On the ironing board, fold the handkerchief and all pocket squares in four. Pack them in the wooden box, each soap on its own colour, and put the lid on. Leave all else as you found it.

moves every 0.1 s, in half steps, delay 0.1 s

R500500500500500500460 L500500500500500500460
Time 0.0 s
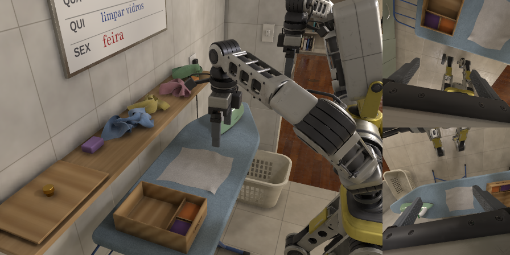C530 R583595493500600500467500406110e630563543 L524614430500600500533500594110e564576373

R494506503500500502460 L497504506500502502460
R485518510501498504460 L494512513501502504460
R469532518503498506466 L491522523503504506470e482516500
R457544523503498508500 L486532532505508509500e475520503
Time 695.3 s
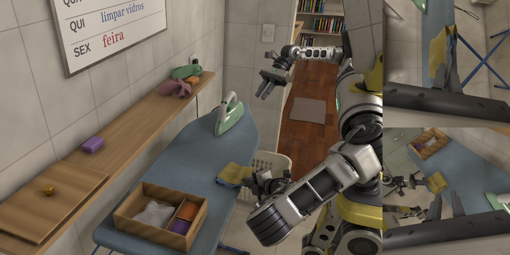C530 R570634532441567455439500579020e670609578 L551695478449542575523591465008e548643379

hold
hold
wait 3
L498492498496500497500e492488503
L494480497494500497500e488478500
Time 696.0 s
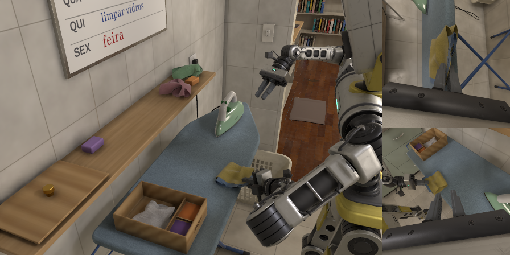C530 R570634532441567455439500579020e670609578 L551695478449542575523591465006e548643378

L490466497494500497500e484468496
L487454494495500495500
L483446492493500495500
L477442491493498495500
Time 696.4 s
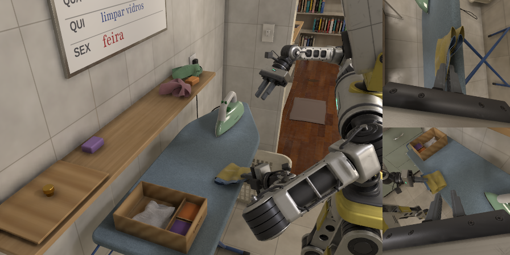C530 R570634532441567455439500579020e670610578 L549688477450546573526589461005e544636378

L473442490493500495500
L471444488493500495500
L469446488493500495500
L466450485495500495500e499434480
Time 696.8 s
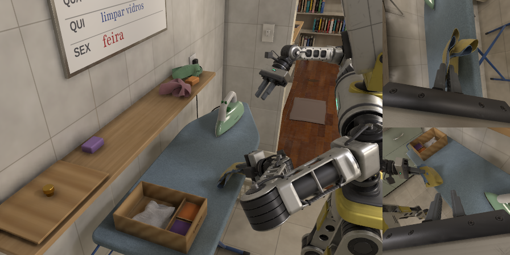C530 R570634532441567455439500579020e670609578 L543676475452553570529585456005e542624374

L464456483495500495500e503436476
L462460481494500497500
L461460477494500497500
L457462472494500497500
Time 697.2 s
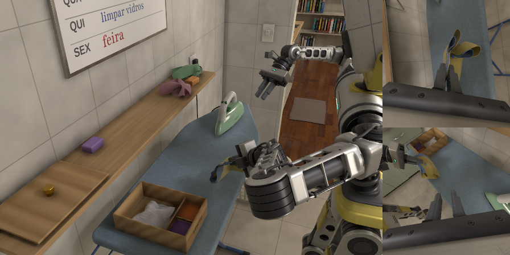C530 R570634532441567455439500579020e670609578 L536666471454557568532582452005e543611368

L456464470497500496500
L454466468497500496500
L450470465494500497500
L450472463494498497500
